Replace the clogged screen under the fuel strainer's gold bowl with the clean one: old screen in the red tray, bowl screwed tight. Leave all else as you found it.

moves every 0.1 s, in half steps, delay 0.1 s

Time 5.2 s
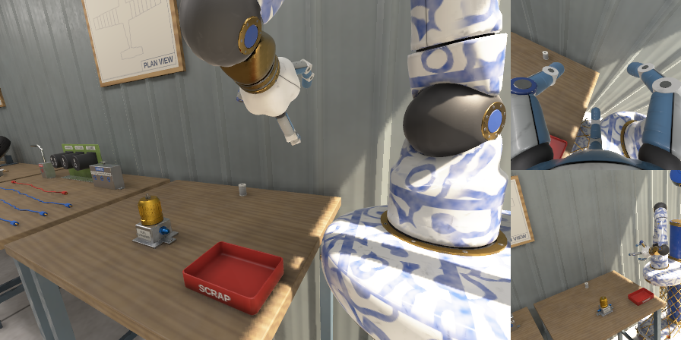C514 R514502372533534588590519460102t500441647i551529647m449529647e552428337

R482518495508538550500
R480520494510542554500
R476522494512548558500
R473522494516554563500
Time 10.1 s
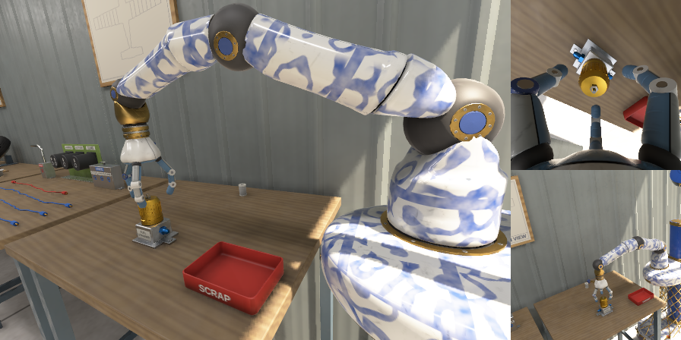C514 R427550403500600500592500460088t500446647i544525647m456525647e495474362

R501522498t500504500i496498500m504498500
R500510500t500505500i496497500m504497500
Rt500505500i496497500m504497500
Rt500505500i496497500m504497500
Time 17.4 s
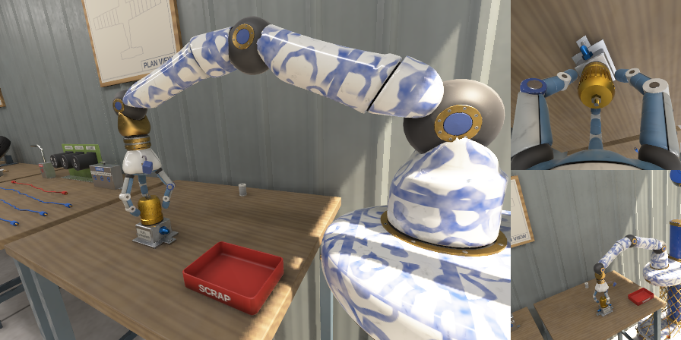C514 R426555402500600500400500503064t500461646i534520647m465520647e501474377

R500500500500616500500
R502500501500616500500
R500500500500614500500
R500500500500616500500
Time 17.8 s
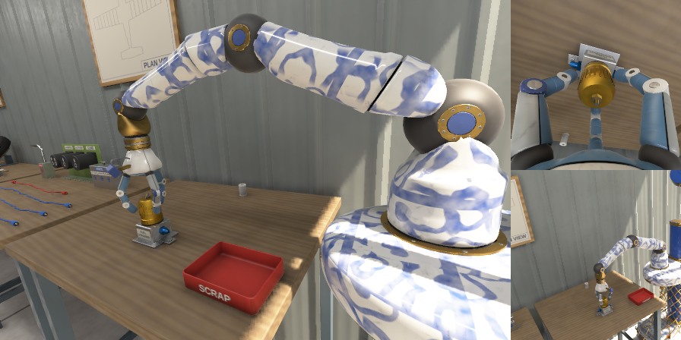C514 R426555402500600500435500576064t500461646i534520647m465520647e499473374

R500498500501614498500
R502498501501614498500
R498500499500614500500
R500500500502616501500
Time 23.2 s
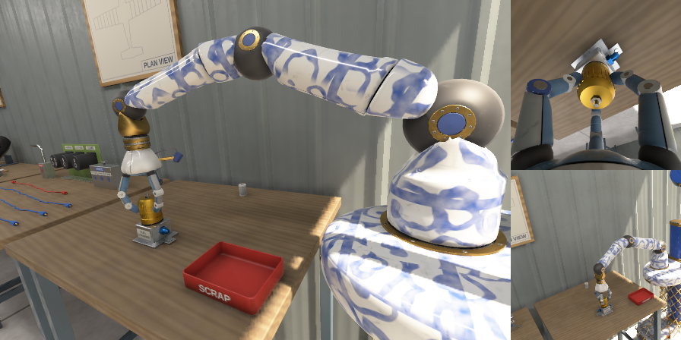C514 R426555402500600500499500400047t500469646i527516646m473516646e503476383

R503496499499392502500
R503496499499392502500
R502496501499390502500
R502496501500400500500
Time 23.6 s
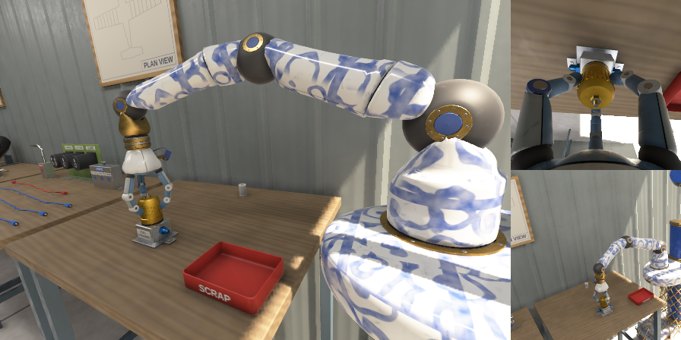C514 R426555402500600500570500428047t500469646i527516646m473516646e504477386

R502496501500420500500
R502496501499446502500
R503496499499474502500
hold
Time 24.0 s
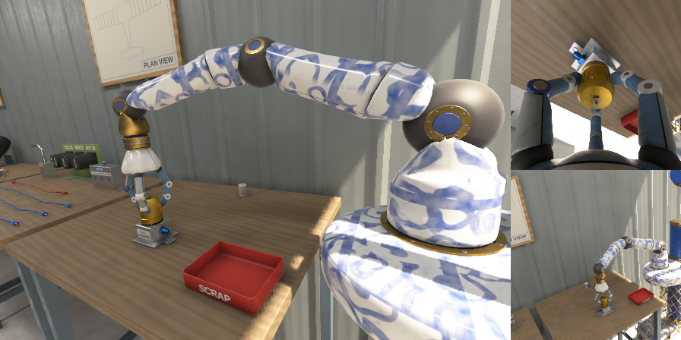C514 R426555402500600500596500472047t500469646i527516646m473516646e504479388

hold
R502496501500502500500t500525489i470480482m531481482
R502496501500504500500t500509497i489492496m511493496
R502496501500506500500t500499500i500500501m500500501
R500496500500510500500t500499500i501501500m499501500
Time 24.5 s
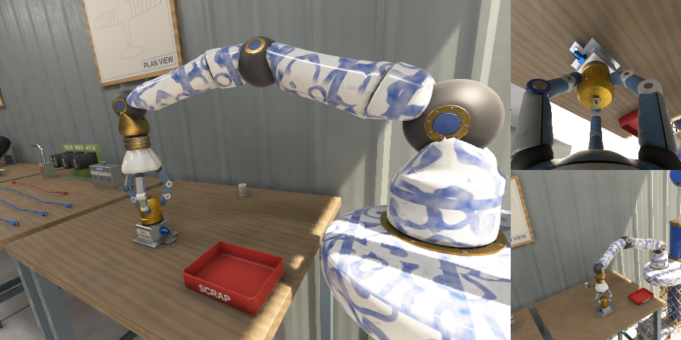C514 R426555402500600500596500472048t500468646i527516646m473516646e505479388

R500498500500522500500t500499500i501501500m499501500
R500500500500540500500t500499499i501501499m499500499
R500500500500570500500t500495500i505503500m495502500
R500500500500598500500t500495500m494502499
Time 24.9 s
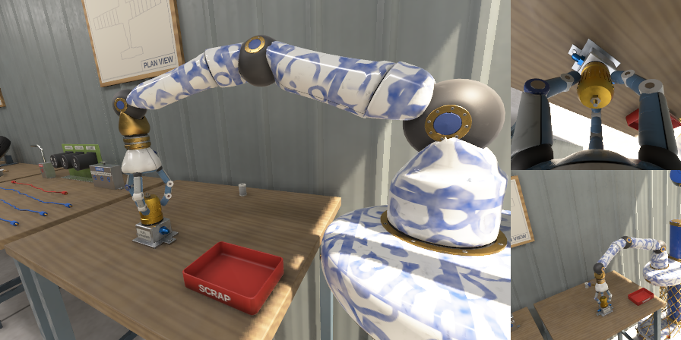C514 R426555402500600500590500457053t500465646i529517646m471518647e504478388

R501500498498614499500
R501500498498616499500m498501500
R500498500501616498500
R500498500501616498500t500500501
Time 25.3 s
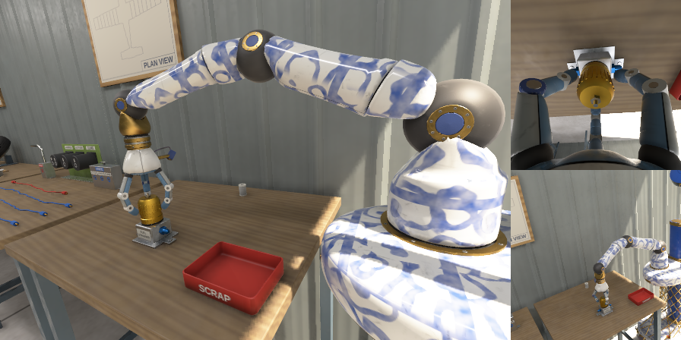C514 R426555402500600500536500407063t500461646i534519647m465520646e504476385

R500500500501614498500
R500500500499614497500
R500500500498614499500
R500500500500616500500
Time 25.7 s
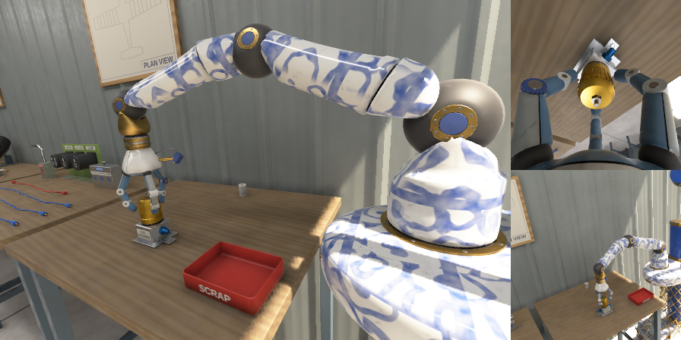C514 R426555402500600500455500410063t500461647i534519647m465520647e502475381

R500498500501616498500
R501498498501614498500e495498490
R500500500501616498500
R502500501500614500500
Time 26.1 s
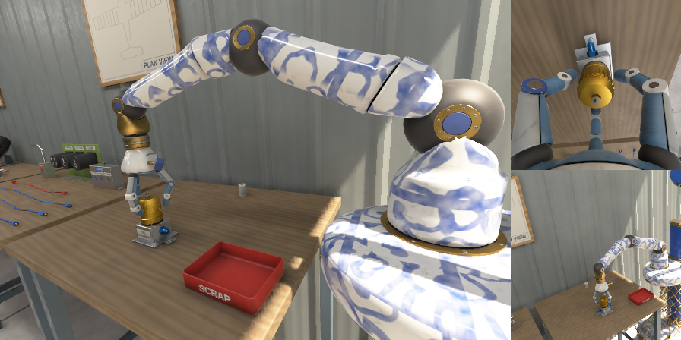C514 R426555402500600500404500473063t500461647i534520647m465520647e501474378

R500500500500614500500
R500500500500616500500
R500500500500616500500
R500498500501614498500
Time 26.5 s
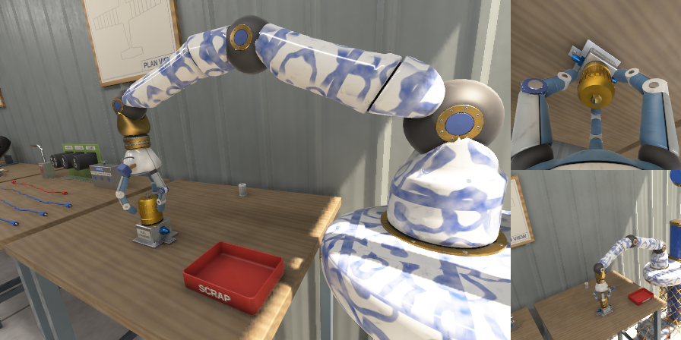C514 R426555402500600500415500553063t500461647i534520647m465520647e500474375

R500498500501614498500
R500500500500614500500
R502500501500616500500
R500498500500616500500
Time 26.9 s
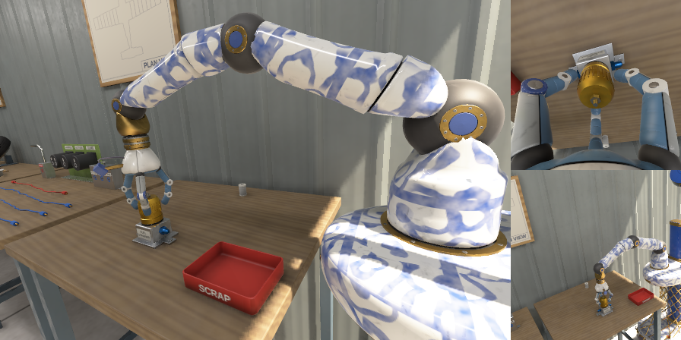C514 R426555402500600500482500598063t500461647i534520647m465520647e498474371

R500500500501616498500
R501500498501614498500
R500500500501614498500
R500500500502614501500
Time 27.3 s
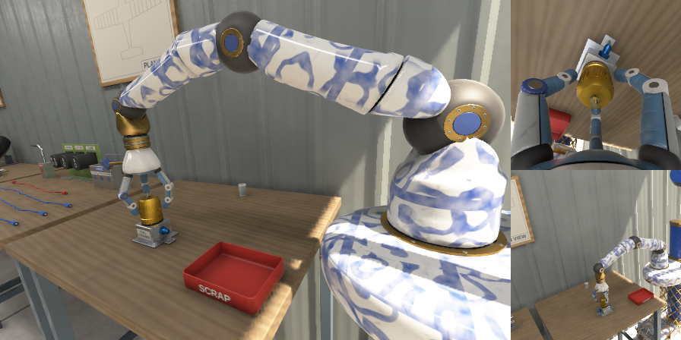C514 R426555402500600500560500580063t500461647i534520647m465520647e497474368

R500500500502616501500
R501500498500614500500
R500500500501606498500
R502500501501592498500
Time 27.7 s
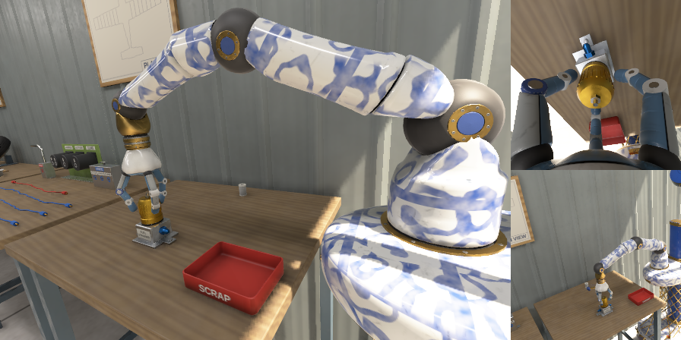C514 R426555402500600500600500510063t500461647i534520647m465520647e495475364

R500498500500556500500
R500498500500522500500
hold
hold
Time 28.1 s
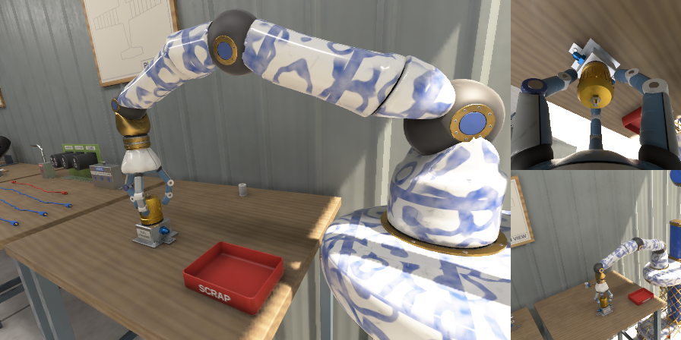C514 R426555402500600500594500467063t500461647i534520647m465520647e494476362

Rt500503500i498499500m502499500
Rt500506500i496498500m504497500
Rm504497500
Rt500506500i496498500m504497500
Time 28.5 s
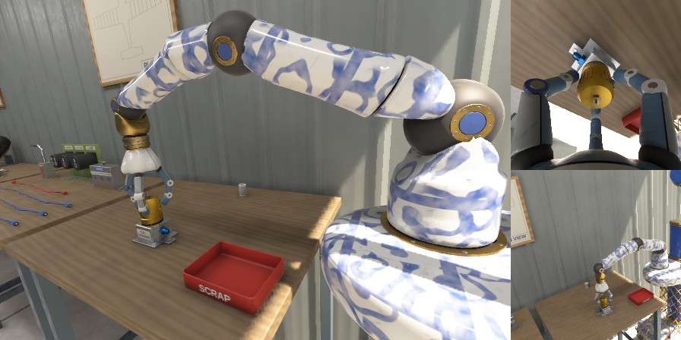C514 R426555402500600500594500467057t500465647i532518647m468519647e494476362

Rt500506500i496497500m505498500
Rt500501500i496497500m505498500
Rt500502499i499499500m501500500
Rt500515495i484491494m516490494
Rt500529487i469482483m531482483
Rt500536481i460477472m540477472
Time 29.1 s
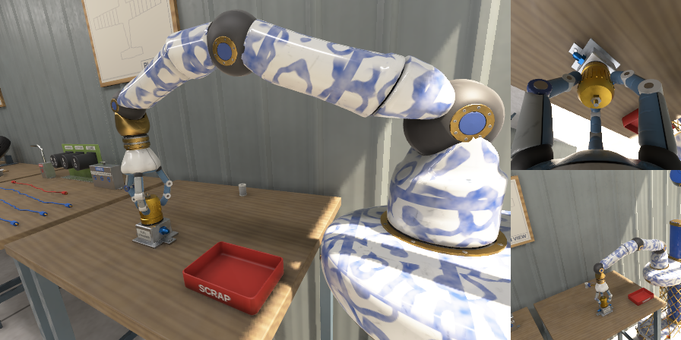C514 R426555402500600500594500467049t500468647i528516646m472516647e494476362

R502500501500496500500i461477473m539477473
R502498501500472500500t500534482m538477474
R503498499500446500500t500534483
R503498499500418500500i462476474
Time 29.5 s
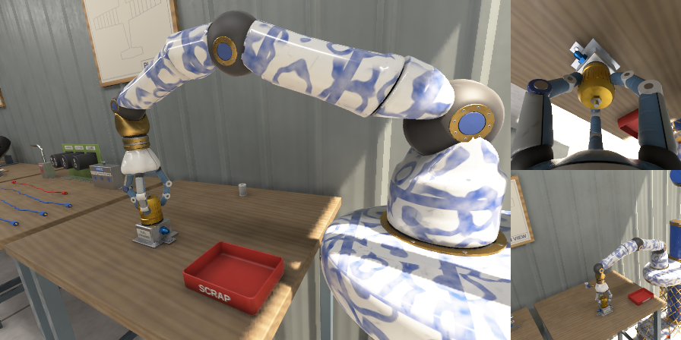C514 R426555402500600500598500479047t500469646i527517646m472515646e494476363

R502498501500402500500
R502498501499392502500
R502498501497390501500
R502498501500388500500
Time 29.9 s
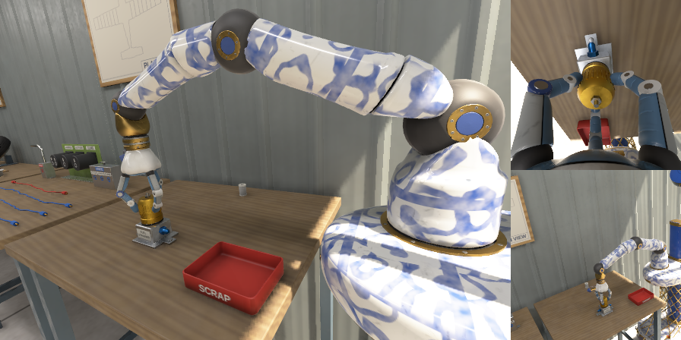C514 R426555402500600500588500547047t500469646i527517646m472515646e496474365

R502498501500390500500
R502498501500392500500
R502498501497390501500i463475474m539479474
R502498501499390502500
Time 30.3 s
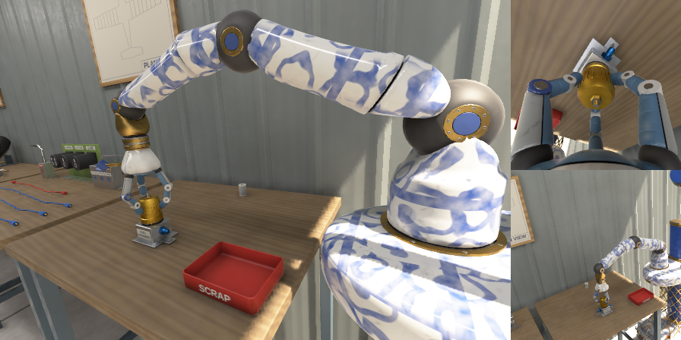C514 R426555402500600500530500596047t500469646i527517646m472515646e497474368

R502498501499390502500
R502498501500392500500
R501498503500392500500
R499498502500390500500
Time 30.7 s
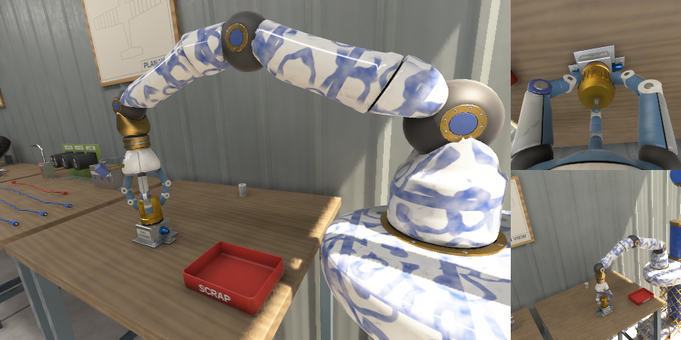C514 R426555402500600500453500588047t500469646i527516646m473516646e499473372

R499498502499392502500
R499498502499392502500
R499496502500392500500
R500496500500392500500
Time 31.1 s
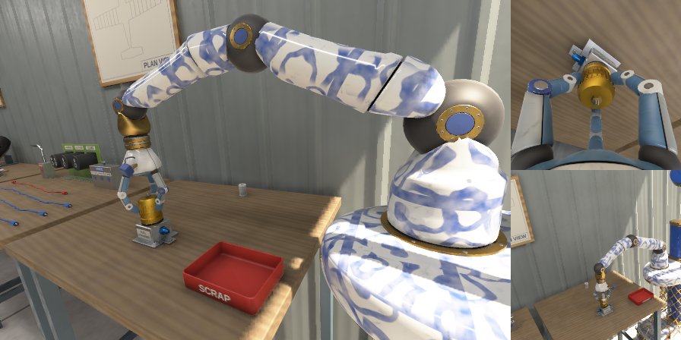C514 R426555402500600500404500529047t500469646i527516646m473516646e500473375

R500498500499392502500
R500496500499390502500
R500496500500390500500
R500496500500390500500
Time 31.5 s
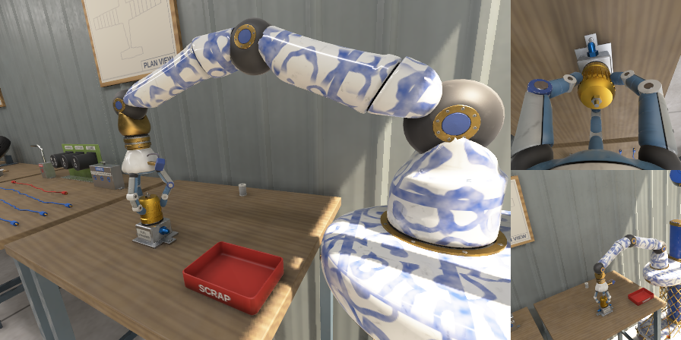C514 R426555402500600500411500454047t500469646i527516646m473516646e501474378

R500496500499392502500
R500496500499392502500
R500496500500392500500
R500496500500392500500
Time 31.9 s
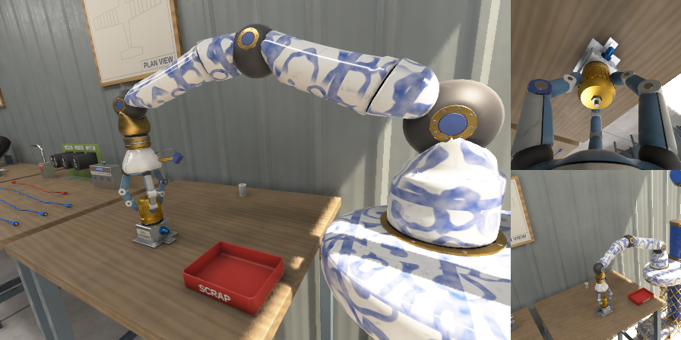C514 R426555402500600500470500404047t500469646i527516646m473516646e502475382

R501496498499394502500
R501496498499392502500
R501496498499392502500
R501496498499390502500e507510522
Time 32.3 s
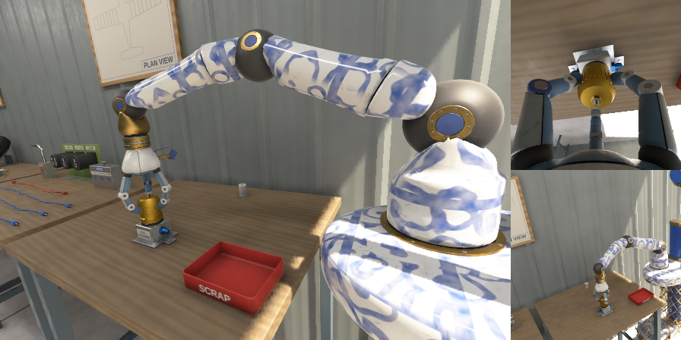C514 R426555402500600500545500411047t500469646i527516646m473516646e503477384

R503496499499394502500i463474474m538477475
R503496499499410502500
R503496499500430500500
R502496501500460500500
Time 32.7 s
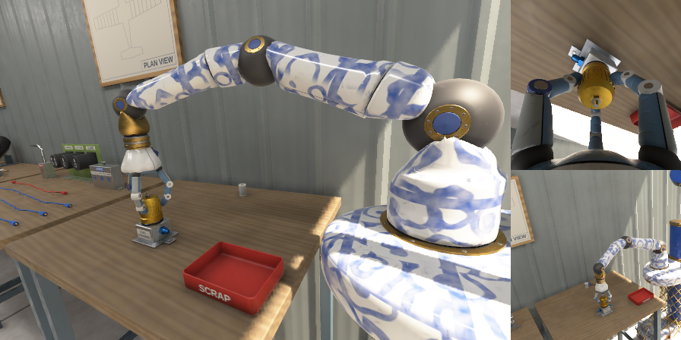C514 R426555402500600500592500461047t500469646i527516646m473515646e504478388

hold
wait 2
Rt500518493i479485490m522487490
Rt500499500i499500500m501500500
R502496501500504500500i501500500m499500500
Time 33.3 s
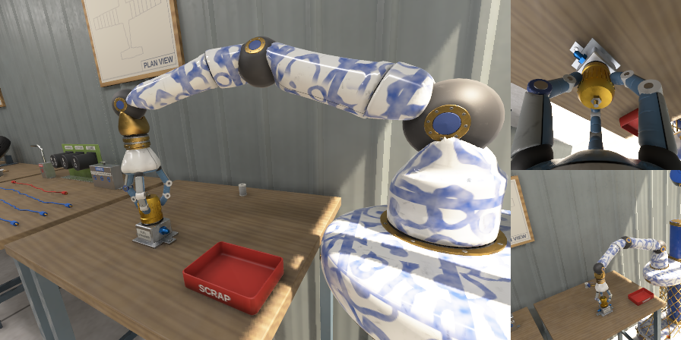C514 R426555402500600500596500472048t500468646i527516646m472515646e505479388

R500498500500508500500t500499500i501501500m499501500
R500498500500522500500t500499500i501501500m499501500
R500500500500540500500t500498500i502501500m499501500
R500500500500568500500t500494500i505503500m496502500
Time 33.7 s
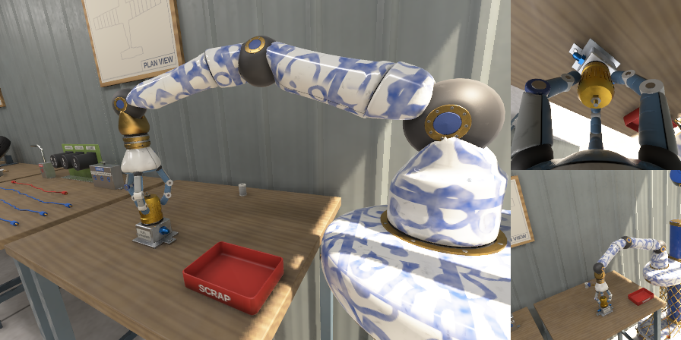C514 R426554402500600500592500461053t500466647i529517646m470518646e504479388

R500500500500592500500t500495500i504502500m495502500
R502500501498604499500m496502500
R501500498499608497500m499501500
R500498500501610498500i501500500
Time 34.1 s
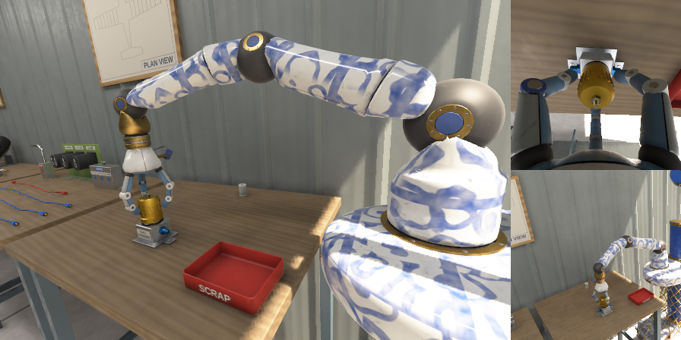C514 R426554402500600500549500413063t500461647i533519646m465520647e504477386

R500498500501608498500
R500500500500608500500
R500500500500608500500
R500500500501608498500
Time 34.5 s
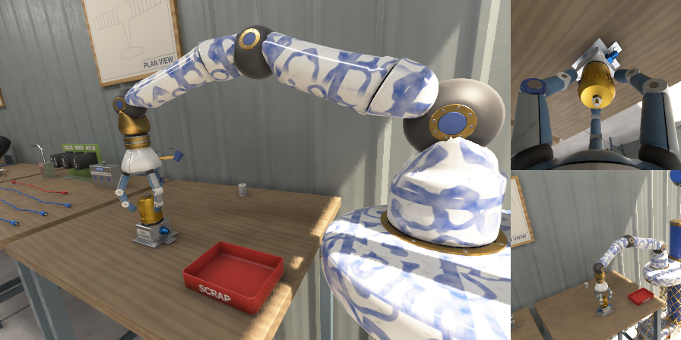C514 R426554402500600500473500404063t500461647i534519646m466520647e503475383

R500498500499608497500
R500500500498606499500
R500500500500608500500
R501500498501610498500
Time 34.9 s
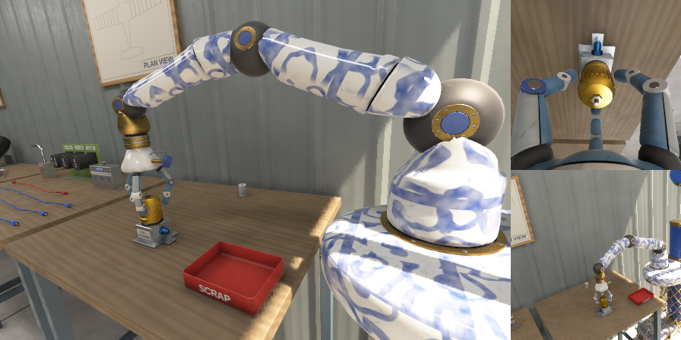C514 R426554402500600500413500450063t500461647i534519646m466520647e501475380

R501500498501610498500
R500500500500608500500
R502498501500606500500
R500498500500608500500
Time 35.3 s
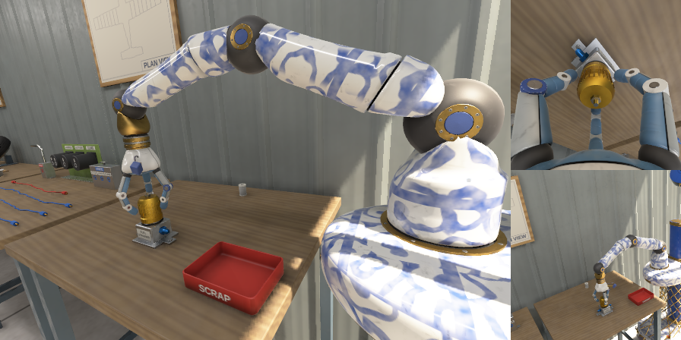C514 R426554402500600500403500526063t500461647i534519646m466520647e500473376

R500500500501608498500
R500500500501608498500
R500500500500608500500
R500498500500606500500
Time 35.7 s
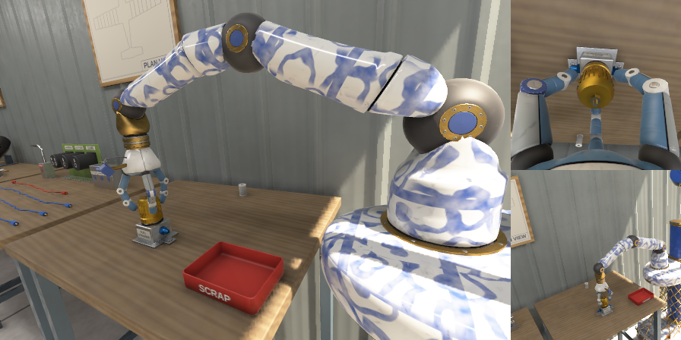C514 R426554402500600500450500587063t500461647i534519646m466520647e499473372

R500498500500608500500
R500500500501608498500e497502491
R500500500501608498500
R502500501500606500500
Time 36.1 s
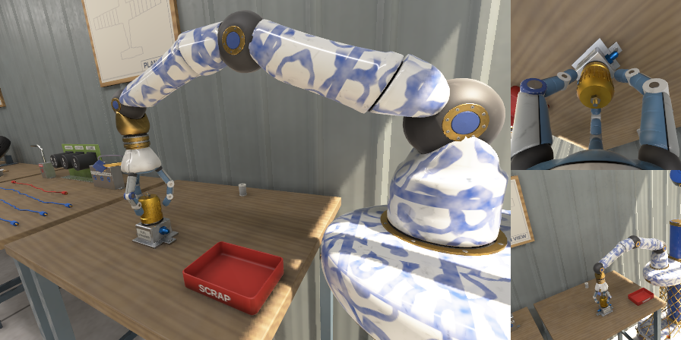C514 R426554402500600500525500597063t500461647i534519646m466520647e497474370

R502500501500606500500
R500500500501608498500
R500500500501608498500
R501500498503608499500
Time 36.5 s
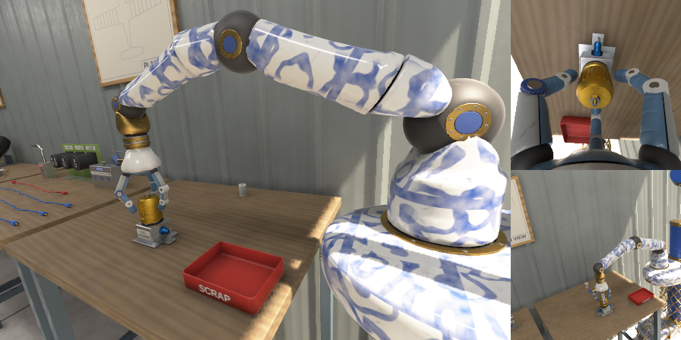C514 R426554402500600500586500552063t500461647i534519646m466520647e496474367

R501500498502608501500
R500500500500602500500
R499500502500590500500
R500498500500556500500
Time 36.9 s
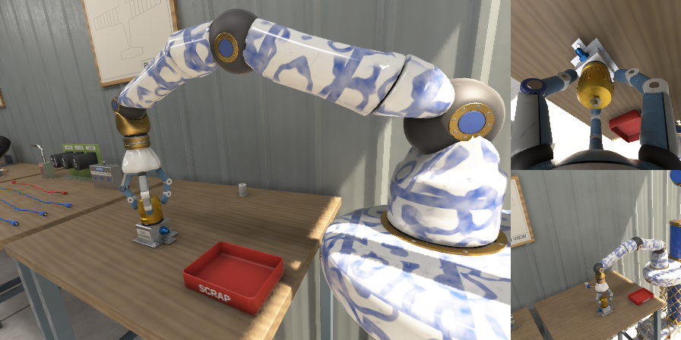C514 R426554402500600500598500479063t500461647i534519646m466520647e495475364

hold
hold
hold
Rt500505500i496498500m504497500
hold
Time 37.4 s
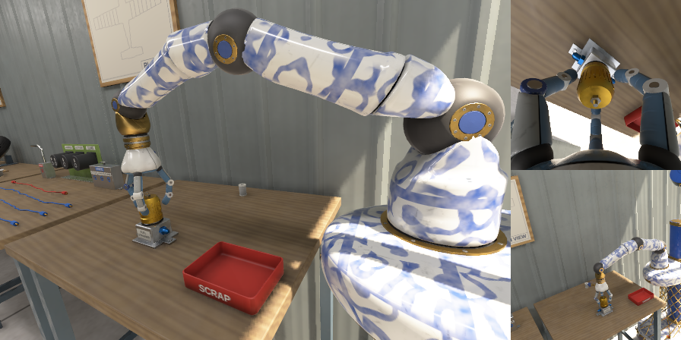C514 R426554402500600500593500463063t500461647i534519646m466520647e494475363

Rt500505500i496498500m504497500
Rt500505500i496498500m504498500
Rt500505500i496498500m504498500
R500500500t500500499i496498500m501500500
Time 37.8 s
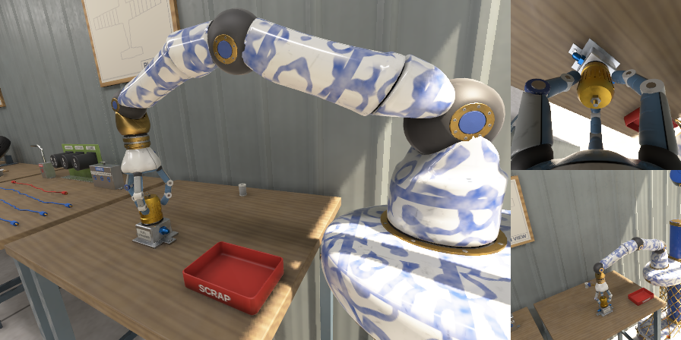C514 R426554402500600500593500463053t500466647i530517646m470517647e494475363

Rt500506498i493496498m507496498
Rt500520493i478487490m523486490
Rt500532486i465479479m537479478
Rt500534483i461477474m540477473
R500498500500486500500
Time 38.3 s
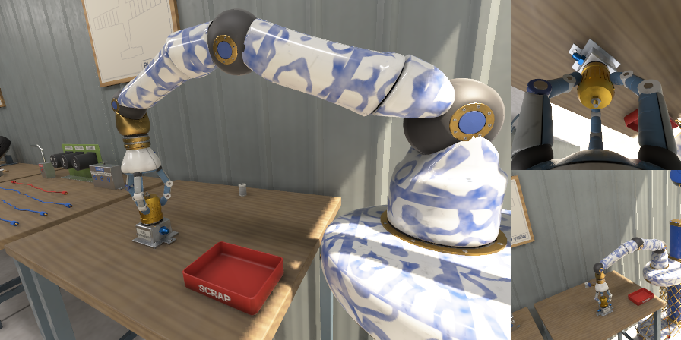C514 R426554402500600500593500463047t500469646i527516646m472517646e494475363

R500498500500460500500m539476473
R500498500500432500500
R500498500500408500500
R500498500500394500500
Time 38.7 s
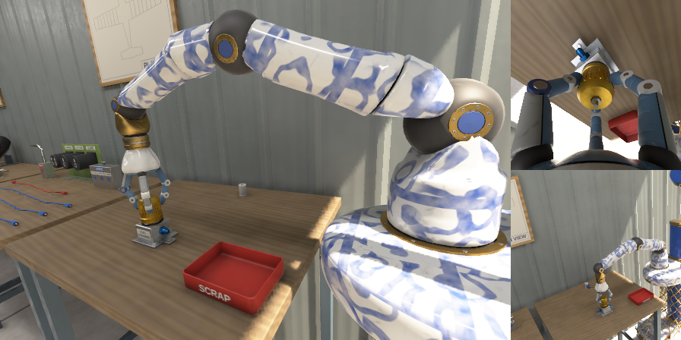C514 R426554402500600500600500498047t500469646i526516646m472517646e495475364

R502498501499392502500
R503498499499392502500
R502498501500390500500
R502498501500390500500
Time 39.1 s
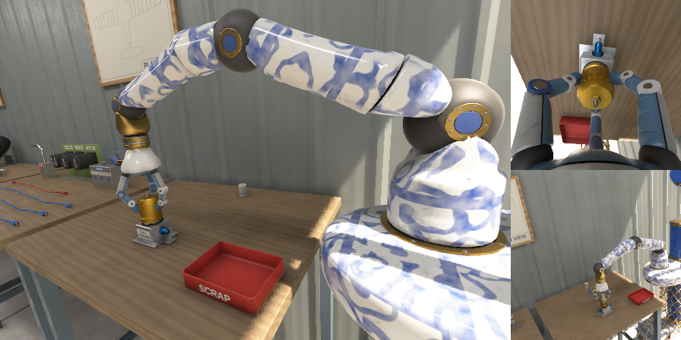C514 R426554402500600500573500568047t500469646i526516646m472516646e496474367

R502498501499390502500
R502498501499392502500
R502498501500392500500
R502498501500390500500
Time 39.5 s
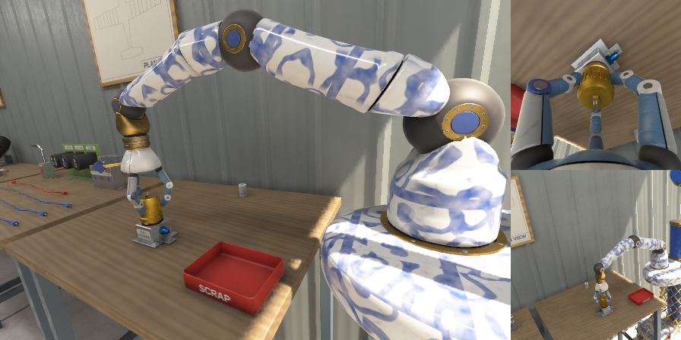C514 R426554402500600500503500600047t500469646i526516646m473516646e498473370

R502498501497390501500
R502498501497392501500
R501498503500392500500
R501498503500390500500
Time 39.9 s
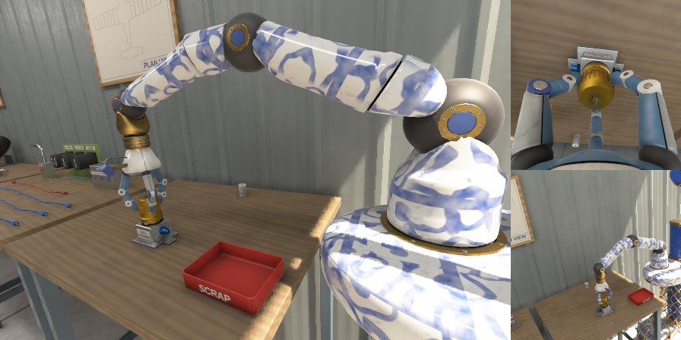C514 R426554401500600500431500573047t500469646i527515646m473517646e499473373

R501498503499392502500
R501498503499392502500
R501496503500390500500m538475474
R499496502500390500500
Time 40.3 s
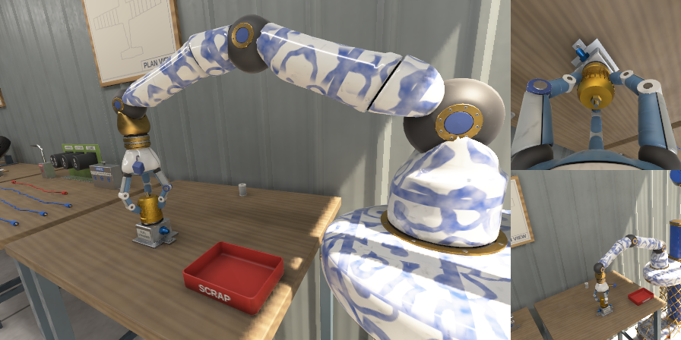C514 R426554402500600500400500502047t500469646i527515646m473517646e501473376

R499498502499392502500
R499498502499392502500
R499496502500390500500
R499496502500392500500
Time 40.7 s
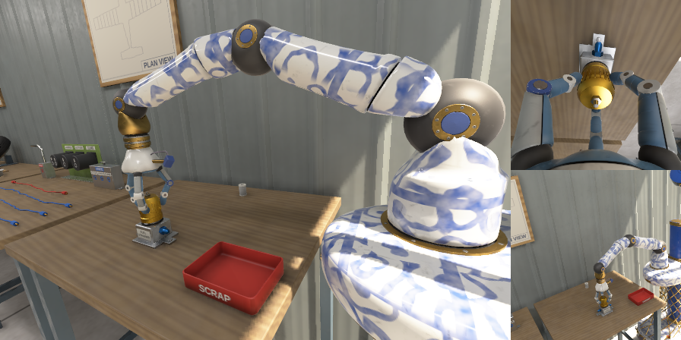C514 R426554402500600500428500431047t500469646i527515646m473516646e502474380

R499496502499392502500
R499494502499390502500
R499494502499390502500
R500494500499390502500
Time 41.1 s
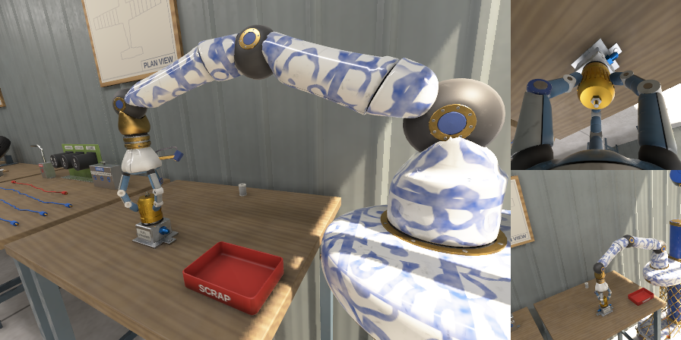C514 R426554402500600500498500400047t500469646i527516646m473516646e503475383

R500492500499392502500
R498492499499392502500
R498492499501390503500
R500490500501400503500
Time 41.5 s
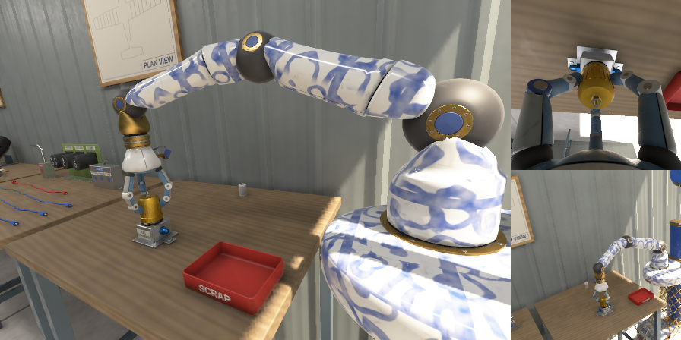C514 R426554402500600500569500428047t500469646i526516646m472516646e504477386

R500490500499418502500e506508513
R500490500500446500500e503508509
R502498501500476500500
R501500498500494500500
